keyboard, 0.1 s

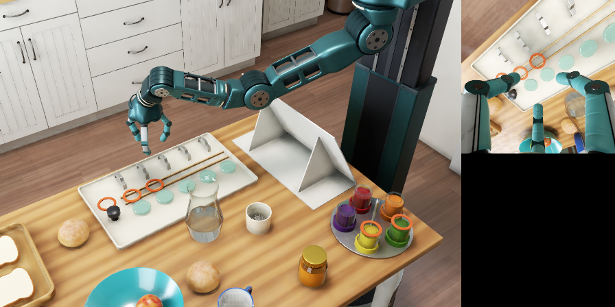R -238 962 1182, 0 100 0, 86 -1 -51, 66, tips 0 -41 152, 36 20 152, -36 21 152. Base. Camera 1155, 0 65 76, 100 0 0

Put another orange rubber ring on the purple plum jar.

> f10
